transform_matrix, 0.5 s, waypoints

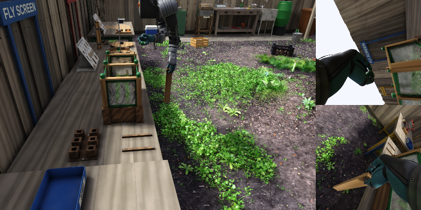R 118 -381 921, -22 27 -94, -3 -96 -27, 5, tips 15 37 124, 23 57 125, 7 57 124, -10 43 56. L -79 -193 1085, -29 -94 -15, 90 -22 -38, 20, tips 15 -28 125, 23 -64 125, 6 -63 125, -10 -43 56. Base. Camera -157 -1956 1481, 10 88 -47, 99 -11 2
right matrix: 0.975 -0.028 -0.220 0.118 0.032 -0.963 0.266 -0.381 -0.219 -0.266 -0.939 0.921; gripper: 0.005; thumb: 0.015 0.037 0.124; index: 0.023 0.057 0.125; middle: 0.007 0.057 0.124; ring: -0.010 0.043 0.056
left matrix: -0.321 0.901 -0.291 -0.079 0.247 -0.217 -0.944 -0.193 -0.914 -0.375 -0.153 1.085; gripper: 0.020; thumb: 0.015 -0.028 0.125; index: 0.023 -0.064 0.125; middle: 0.006 -0.063 0.125; ring: -0.010 -0.043 0.056
base: 0.000 0.000 0.000

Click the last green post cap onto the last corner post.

right matrix: 0.975 -0.028 -0.220 0.118 0.033 -0.963 0.268 -0.381 -0.219 -0.269 -0.938 0.921; gripper: 0.000; thumb: 0.023 0.081 0.096; index: 0.018 0.031 0.111; middle: 0.005 0.037 0.112
left matrix: -0.088 0.950 -0.298 -0.125 0.052 -0.295 -0.954 -0.230 -0.995 -0.100 -0.023 1.079; gripper: 0.005; thumb: 0.016 -0.044 0.120; index: 0.022 -0.057 0.124; middle: 0.006 -0.056 0.122
